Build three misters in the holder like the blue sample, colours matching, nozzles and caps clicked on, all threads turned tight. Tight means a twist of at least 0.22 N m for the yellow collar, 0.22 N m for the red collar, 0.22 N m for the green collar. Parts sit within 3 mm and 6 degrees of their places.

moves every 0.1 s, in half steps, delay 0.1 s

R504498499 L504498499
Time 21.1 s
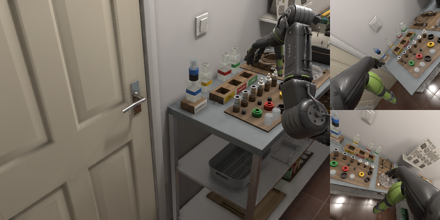C533 R666622567500600501451499587096t515488623i521606624m504606625r487607622l472604602e748606551 L584628513500600500548500412096t515512623i521394624m504394625r487393622l472396602e586626432

R504494499 L504494499
R504484499e498486501 L504482499e500486500
R504468499e500470500 L504466499e500470500
R504456499e500460500 L504454501e501460502
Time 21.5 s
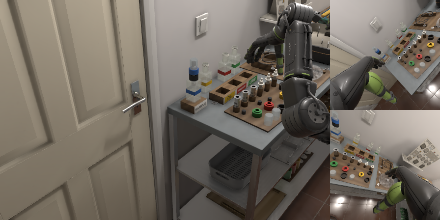C533 R666619566500600501451499587096t515488623i521606624m504606625r487607622l472604602e748605551 L584625513500600500548500412096t515512623i521394624m504394625r487393622l472396602e587625432

R504448499e497456497 L504448499e501454504
R502448499e495456497 L502448499e501454504
R502454499e497458499 L502454499e500458500
R504460499e500460500 L504460499e500460500
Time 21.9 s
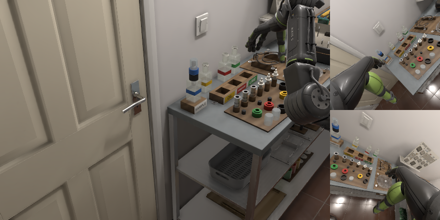C533 R666608567500600501451499587096t515488623i521606624m504606625r487607622l472604602e748595550 L584615513500600500548500412096t515512623i521394624m504394625r487393622l472396602e587615433

R504460499e500462500 L504460499e500462500
R504460499e500462500 L504458499e500462500
R504460499e501462502 L504460499e500462500
R504458499e498460501 L504458499e498460501
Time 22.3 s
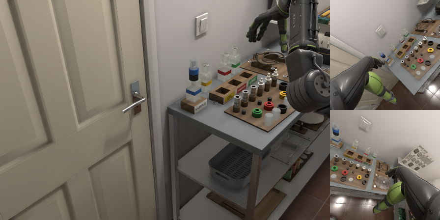C533 R666600567500600501451499587096t515488623i521606624m504606625r487607622l472604602e748586550 L584606513500600500548500412096t515512623i521394624m504394625r487393622l472396602e587606432

R504456499e498460501 L504456499e500460500
R504460499e498460501 L504458499e500460500
R504468499e501464504 L504468499e497466497
R504482499e502476506 L504480499e497478497
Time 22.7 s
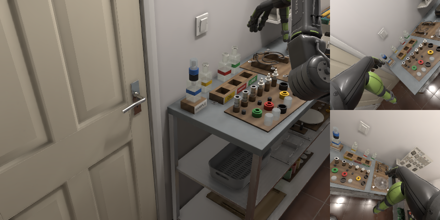C533 R666591567500600501451499587096t515488623i521606624m504606625r487607622l472604602e748577550 L584597513500600500548500412096t515512623i521394624m504394625r487393622l472396602e587597432

R504494499
hold
hold
hold
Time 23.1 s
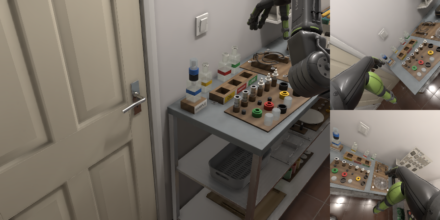C533 R666590567500600501451499587096t515488623i521606624m504606625r487607622l472604602e748574551 L584596513500600499548500412096t515512623i521394624m504394625r487393622l472396602e586594432

L504496499
B502501503
B509503513
B518507528
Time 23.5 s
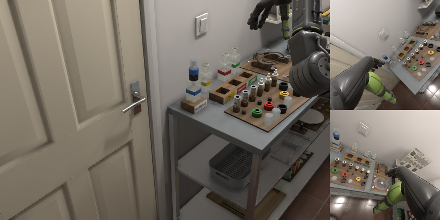C533 R665590566500600501450499587096t515488623i521606624m504606625r487607622l472604602e748574551 L583596512500600500549500413096t515512623i521394624m504394625r487393622l472396602e586594432

B527511542
B534515554
B540518562
B543520568
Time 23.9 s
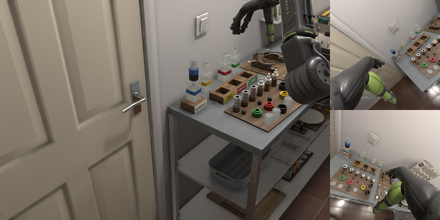C533 R639590567500600501439499579096t515488623i521606624m504606625r487607622l472604602e726574562 L565596503500600499561500420096t515512623i521394624m504394625r487393622l472396602e580594424

B545521571
B544520571
B542519567
B538517561
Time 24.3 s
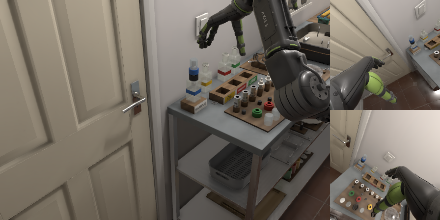C533 R597590560500600501423500564096t515488623i521606624m504606625r487607622l472604602e685574574 L539597482500600499576499435096t515512623i521394624m504394625r487393622l472396602e572594408

B532514551
B524511539
B516507525
B507502511
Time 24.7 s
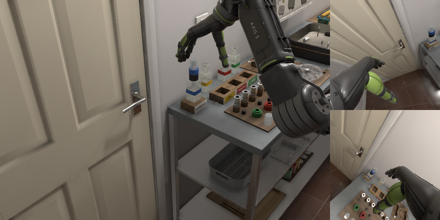C533 R571590551500600501415500552096t515488623i521606624m504606625r487607622l472604602e654574577 L525597464500600500585500447096t515512623i521394624m504394625r487393622l472396602e568594395

hold
hold
hold
hold
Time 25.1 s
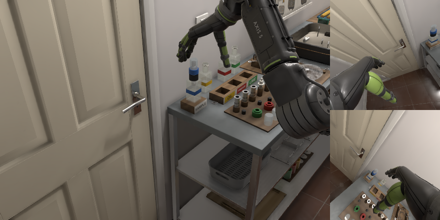C533 R572589550499600501414499552096t515488623i521606624m504606625r487607622l472604602e651574578 L527596464500600500585500447096t515512623i521394624m504394625r487393622l472396602e568594394

hold
hold
hold
hold
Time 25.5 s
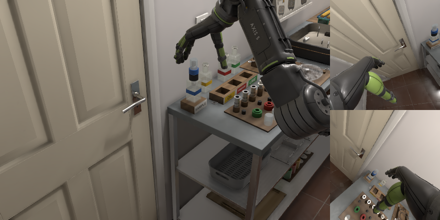C533 R570590550500600501414500551096t515488623i521606624m504606625r487607622l472604602e650574577 L525597463500600500585499448096t515512623i521394624m504394625r487393622l472396602e568594394

R507498502 L507496502
Rr500499500
Ri501500500m501500500r500482501l500495503
Ri502500500r501452490l503467506
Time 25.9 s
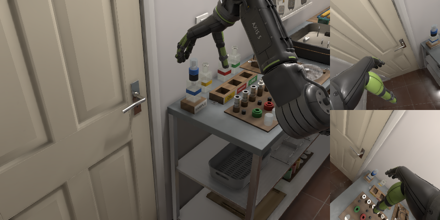C533 R571590550500600501414499552096t515488623i521606624m504606625r487606622l472604602e650574577 L526596464500600500585500448096t515512623i521394624m504394625r487393622l472396602e568594394

Rm502500500r502437461l507440489
Ri502500500r502455449l507442460
Rr501481459l502469454
Rr501497483l501494469
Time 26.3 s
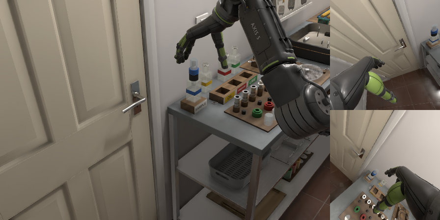C533 R570590550500600501414499552096t515488623i523605624m506606625r489540579l478539581e650574577 L525596463500600500585500448096t515512623i521394624m504394625r487393622l472396602e568594394

Rr501500496l501501491
R503500501t500504501i500494501m500495500r500501495l501501496
R497514516501508502500t500512501i500485501m500488500
R492532532501518504500t500511501i500486501m500488500r500500497
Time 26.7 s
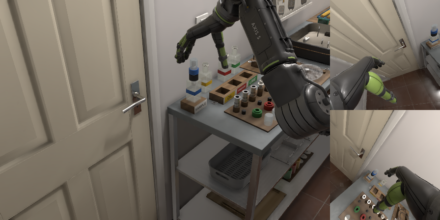C533 R570591550500600501415499552096t515490624i524601625m506604625r490540568l479539561e650574577 L525596463500600500585500448096t515512623i521394624m504394625r487393622l472396602e568594394

R485550549500526506500t500513500i500489500m500488500
R481562561501532508500t500512500i500489500m500488500
R478570567501536510500t500513500i500489500m500488500
R479570564501536510500t500513500i500489500m500488500
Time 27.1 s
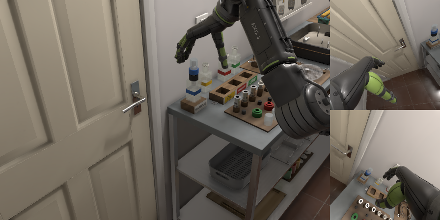C533 R565603562495600502428495569065t515506624i524585626m506587625r490540566l479539560e650579581 L525596464500600500585500448096t515512623i521394624m504394625r487393622l472396602e568594394

R479570564501536510500t500505500i500495500m500495500
R478568565503536509500t500503500i500496500m500495500
R478568565503536508500t500503500m500496500
R478570565501536508500t500499500i500499500m500499500
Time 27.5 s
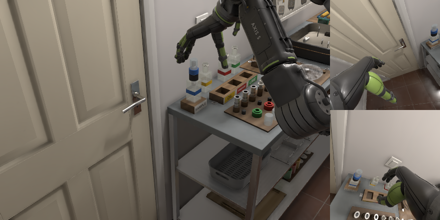C533 R559618576488599505450490586048t515515624i524577626m506578625r490540566l479539560e648586585 L525596464500600500585500448096t515512623i521394624m504394625r487393622l472396602e568594394

R478570565501538510500t500507499i500496499m500497499r500500499l500500499
R479570564501538510500t500502500i500500499m500499500l500499500
R480568566503536509500t500507499i500497499m500496499l500500499
R478568565503536509500t500499500i500502500m500500501l500500501
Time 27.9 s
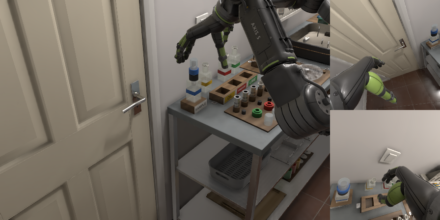C533 R553634591484598509477487596041t515519624i524574625m506576625r490540566l479539559e642594586 L525596464500600500585500448096t515512623i521394624m504394625r487393622l472396602e568594394

R478568565501536510500m500501500
R478568565501536510500i500502501
R479568564503536509500
R480564560503534509500
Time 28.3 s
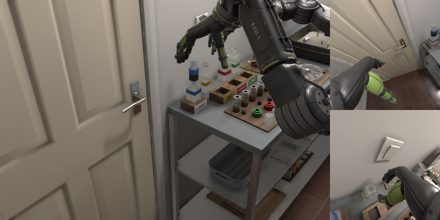C533 R547650605480597515505486599043t515518624i524576625m506576625r490540566l478539560e634603583 L525596464500600500585500448096t515512623i521394624m504394625r487393622l472396602e568594394

R484550548503526508500
R490534533502518506500
R498516518501510504500
R502504506
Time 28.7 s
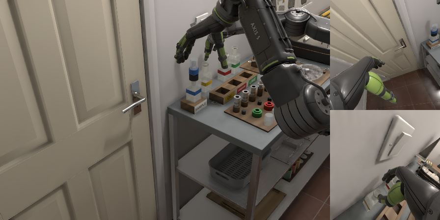C533 R543660615479596520523485596043t515518624i524576626m506576625r490540566l478539560e626613577 L525596464500600500585500448096t515512623i521394624m504394625r487393622l472396602e568594394

hold
hold
hold
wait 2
R506496500
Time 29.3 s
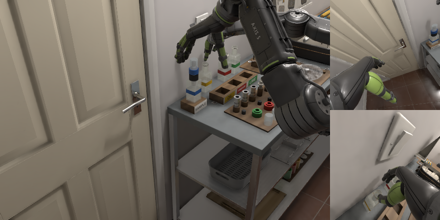C533 R543660615479596520524485596043t515518624i524576626m506576625r490540566l478539560e625614576 L525596464500600500585500448096t515512623i521394624m504394625r487393622l472396602e568594394

hold
hold
hold
R500514494t500502500i500498500m500499500l500500499
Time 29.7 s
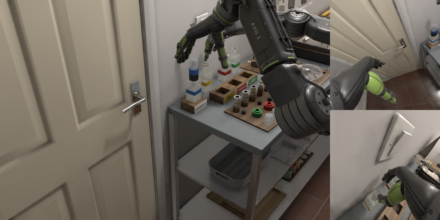C533 R543660615479596520524485596043t515518624i524576626m506576625r490540566l478539560e625613576 L525596464500600500585500448096t515512623i521394624m504394625r487393622l472396602e568594394

R496532489t500506500i500496500m500497500r500500499l501500498
R497540491t500502500i500498500m500499500r500500501l501500500
R501542497t500506499i500497499m500497499r500500499l500500499
R504538501t500498500i500501499m501500500r500500501l500500501
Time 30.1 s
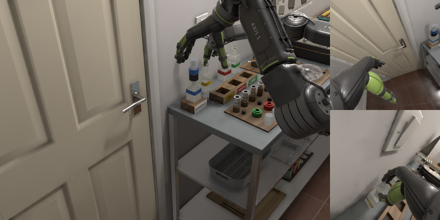C533 R542667613479596520524485596037t515522624i524573626m506574625r490540566l479539559e624617575 L525596463500600500585500448096t515512623i521394624m504394625r487393622l472396602e568594394

R504534501i500499500
R504518501t500501500i500498500m500499500r500501500l501500500
R504506501t500501501i500499501m500498501r500501500
Rt500503500i499500500m500498500
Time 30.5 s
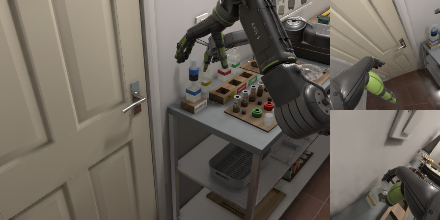C533 R542674613479596520524485596035t515522624i524571625m506573625r490540566l479539559e623620574 L525596464500600500585500448096t515512623i521394624m504394625r487393622l472396602e568594394

R504498499t500499500i500501500m500501500r500500501
Rt500504500i500495500m500495500
hold
hold
Rt500504500i500494500m500495500
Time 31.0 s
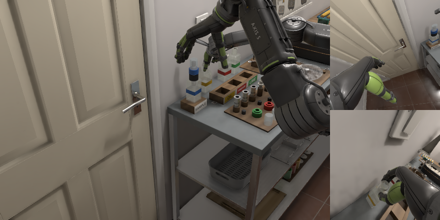C533 R542674613479596520524485596029t515525624i524568626m507569625r490540566l479539559e623621574 L525596463500600500585500448096t515512623i521394624m504394625r487393622l472396602e568594394

Rt500499500i500499500m500495500
Rm500495500
Rt500504499i500497499m500499499
Rt500510498i499494499m500499499r500500498l500500499
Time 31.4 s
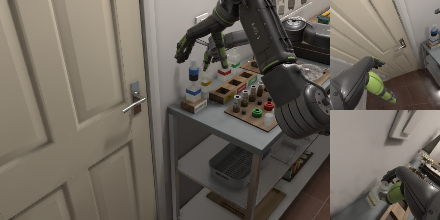C533 R542673613479596520524485596027t515524625i524567626m507565626r490540566l479539559e623621574 L525596464500600500585500448096t515512623i521394624m504394625r487393622l472396602e568594394

R504494501t500509498i499495499r500500497l500500497
R504476501t500509498m500498499
R506452498i499495499m500497499r500500497
R517440488r500500497l500500498
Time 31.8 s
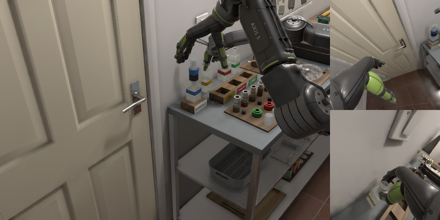C533 R542672613479596520524485596025t515526624i524566626m507565625r490540564l479539557e624619575 L525596464500600500585500448096t515512623i521394624m504394625r487393622l472396602e568594394

R530440475500498500500t502509498l500500498
R547462457500496500500t502510498i500494498m499496498r500500497l500501498
R560486442503496501500t502511498i499493498l501501498
R562500435511496501500t501512497m499495498r500500497l500501498
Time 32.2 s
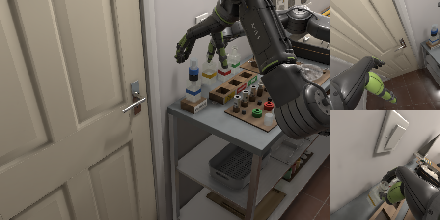C533 R548661607478595520522485596024t515526624i524566626m507565625r491540561l479540555e630611581 L525596463500600500585500448096t515512623i521394624m504394625r487393622l472396602e568594394

R558504434515498499500m500496499l500501498
R545502445512500498500r499501498
R530502463510500499500
R517500482l500501499
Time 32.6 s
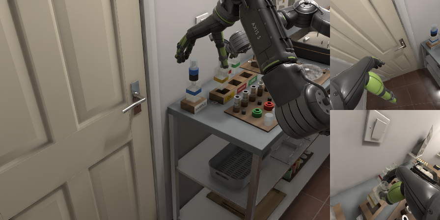C533 R559661594477593528521476595024t515527624i523566626m506565625r490540558l479541552e635608585 L525596463500600500585500448096t515512623i521394624m504394625r487393622l472396602e568594394

Rr500501499
R504498501
hold
Rr500501499
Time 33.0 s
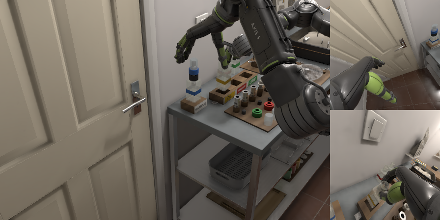C533 R561661592477592531521474594024t515527624i523566626m506565625r490542557l478542551e635607585 L525596464500600500585500448096t515512623i521394624m504394625r487393622l472396602e568594394

hold
hold
R500506500497498499500
R498512501496496499500
R500512500
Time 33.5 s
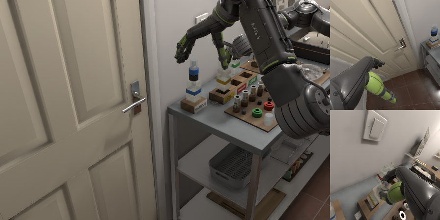C533 R561662592478593530520474595024t515527624i523566626m506565625r490542556l478542551e635608585 L525596463500600500585500448096t515512623i521394624m504394625r487393622l472396602e568594394

R501508497498498501500
R504504492
R504500492498500501500
R503498501494500500500
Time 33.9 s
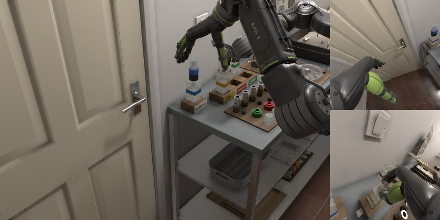C533 R560664591477593528518476595024t515527624i523566626m506565625r490542556l478542551e635609585 L525596464500600500585500448096t515512623i521394624m504394625r487393622l472396602e568594394

R502498512489500499500
R505500520487500500500
R505504520487500500500
R503510516489500499500
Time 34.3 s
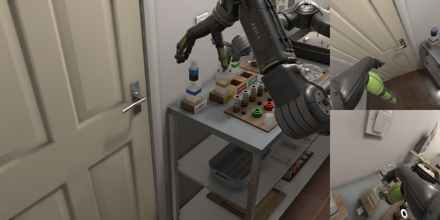C533 R560665593478595522518482597024t515527624i523566626m506565625r490542556l478542551e637609587 L525596463500600500585500448096t515512623i521394624m504394625r487393622l472396602e568594394

R503518509
R503522503498500501500
R503522501
R503518501
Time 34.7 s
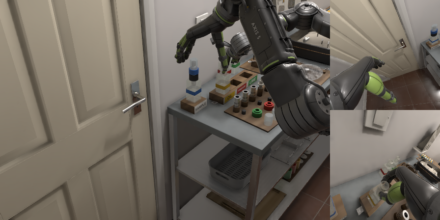C533 R560669595478596517518487598024t515527624i523566626m506565625r490542556l478542551e638611588 L525596464500600500585500448096t515512623i521394624m504394625r487393622l472396602e568594394

R504512501
R504504501
hold
R503500501
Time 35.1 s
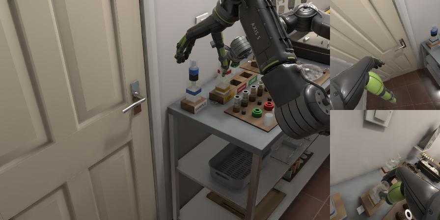C533 R560672595478596517518487597024t515527624i523566626m506565625r490542556l478542551e637613588 L525596463500600500585500448096t515512623i521394624m504394625r487393622l472396602e568594394

hold
Rt501508498i500494498m500497499
Rt500503500i500498500m500499500
Rt500499500i500501500m500501500
Rt500497500i499504500m500503500
Rt500495500i499505500m500505500
Rt500494500i500507500m500508500r500500503l501498502
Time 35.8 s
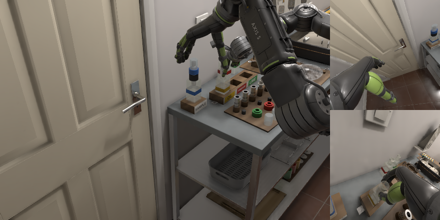C533 R560672595478596517518487598027t515525624i524567626m506566625r490542556l478542551e637613588 L525596463500600500585500448096t515512623i521394624m504394625r487393622l472396602e568594394

Rt500497500i500504500m500505500r500499504l500499503
Rr500498507l501498505
R504492501t500498500i500502500m500502500r500500504l500499503
R504470501m500502500r500500504l501498503
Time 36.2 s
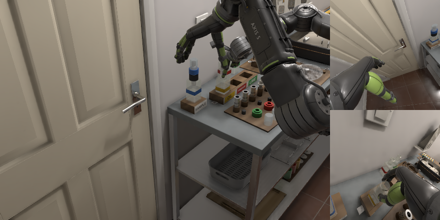C533 R560672595478596517518487598038t515520624i523573626m506573625r490541560l478540554e637613588 L525596464500600500585500448096t515512623i521394624m504394625r487393622l472396602e568594394

R503446503i501502500m500503500r500500502l500499503
R506432519499498498500r500500502
R510434541499496498500r500500502
R516460573499494496500l500500501
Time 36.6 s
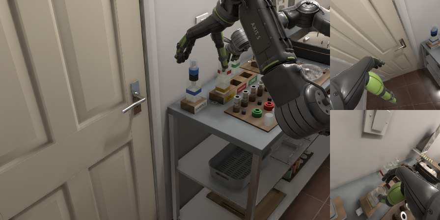C533 R561663596478596517518487598042t515519624i524575626m506576625r490541564l479539558e639608589 L525596463500600500585500448096t515512623i521394624m504394625r487393622l472396602e568594394

R522490596501494496500r500499501
R523506606501492496500
R523512606500492494500
R524516604500492494500
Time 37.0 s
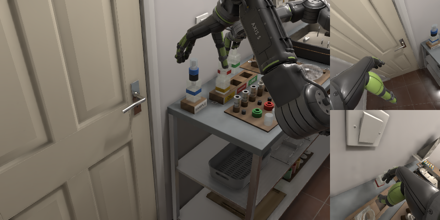C533 R564658615481597515512487598042t515519624i524575626m506576625r490540566l478539559e647607594 L525596464500600500585500448096t515512623i521394624m504394625r487393622l472396602e568594394

R522516596501492496500
R517514575501494497500
R513514551501496497500
R508508525
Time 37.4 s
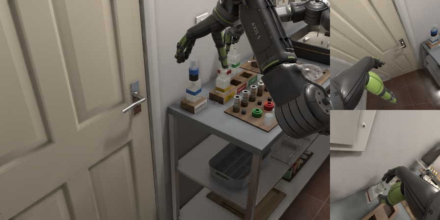C533 R568662636485598514506487599042t515518624i524575626m506576625r490540566l478539559e652610597 L525596464500600500585500448096t515512623i521394624m504394625r487393622l472396602e568594394

R504500507
R502498499501500502500
hold
hold
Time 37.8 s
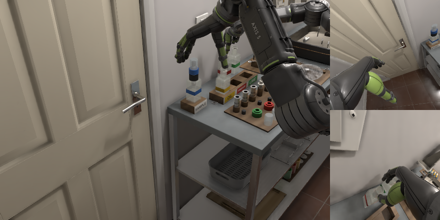C533 R569664639485598514505487599042t515518624i524575626m506576625r490540566l478539559e652611597 L525596464500600500585500448096t515512623i521394624m504394625r487393622l472396602e568594394

R501512497t500501500i500498500
R501524496t501505499i499496499m500498499
R501532497t501500500i500499500m500499500
R502530499t501500500m500498500
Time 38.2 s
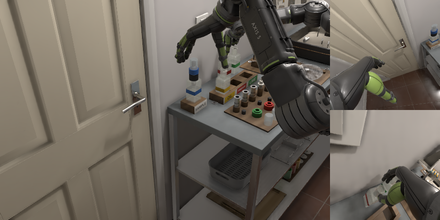C533 R569666639485598514505487599040t515520624i524574626m506576625r490540566l478539559e652613597 L525596464500600500585500448096t515512623i521394624m504394625r487393622l472396602e568594394

R502526499t500499500i500501500
R502522499t500502500i500498500m500497500
R502512499t500504500i500497500m500499500
R502504499t500502500i500498500m500498500
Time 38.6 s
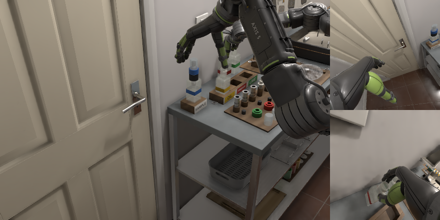C533 R568673639485598514505487599038t515520624i524573625m506573625r490540566l478539559e651616598 L525596464500600500585500448096t515512623i521394624m504394625r487393622l472396602e568594394

Rt500503500i500498500m500498500
Rt499499500i499500500m500499500
Rt499503500i500495500m500496500
Rt500503500i500495500m500496500
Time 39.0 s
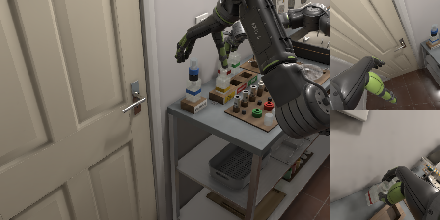C533 R568674639485598514505487599033t515523624i523571626m506571625r490540566l478539559e651616597 L525596464500600500585500448096t515512623i521394624m504394625r487393622l472396602e568594394

Rt500504500i500495500m500496500
Rt500504500i500494500m500496500
Ri500497500m500496500
Rt500499500i500498499m501500500
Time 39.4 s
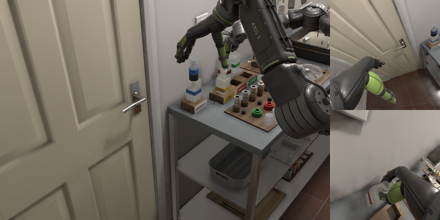C533 R568674639485598514505487599025t515526624i524565626m506567625r490540566l478539559e651616597 L525596464500600500585500448096t515512623i521394624m504394625r487393622l472396602e568594394

R504498499t501505499i499497499m500499499
Rt501510498i499496499m500497499r500500497l501501498
R502494499t501512497i499495498m499496498
R502474499i499494498r500500497l501501497
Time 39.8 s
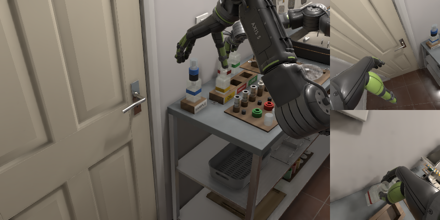C533 R568674639485598514505487599024t515527624i524565626m506566625r490540564l479539558e651616598 L525596464500600500585500448096t515512623i521394624m504394625r487393622l472396602e568594394

R503450497t501511497i499493498m500494498r500500497
R511438482500494500500r500500497l500500498
R516442461500490500500m500495499r500500497l500500498
R523464437502486499500r500500497l500500498
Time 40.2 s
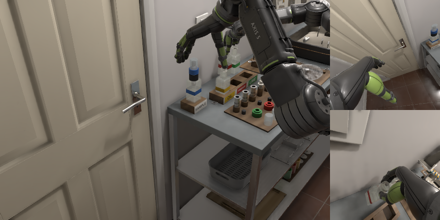C533 R569664636484598514502486599023t515527624i524564625m506566625r490540561l479540555e653612598 L525596464500600500585500448096t515512623i521394624m504394625r487393622l472396602e568594394

R528488421504482499500
R530500414508486499500r500501497l500501498
R526502415513494500500
R519502430515498499500
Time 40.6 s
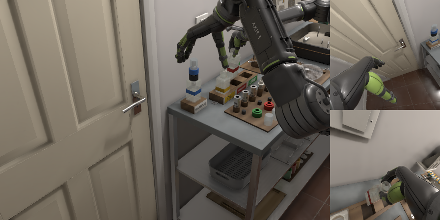C533 R575661619483597517492481598023t515527624i524564625m506566625r491541558l479540553e661608601 L526596464500600500585500448096t515512623i521394624m504394625r487393622l472396602e568594394

R513500451511498501500r499501499l500501499e489488493
R508500474e494490496
Re495498497
Rr500502499l500500499
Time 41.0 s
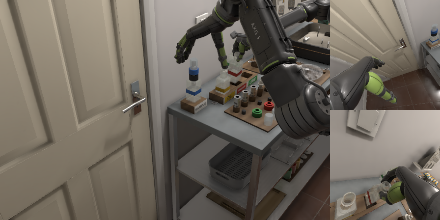C533 R577661610482595524491475596023t515527624i524564625m506566625r490542556l478542552e660606600 L525596463500600500585500448096t515512623i521394624m504394625r487393622l472396602e568594394

hold
hold
hold
R500504500500504494500
R498508501499506490500
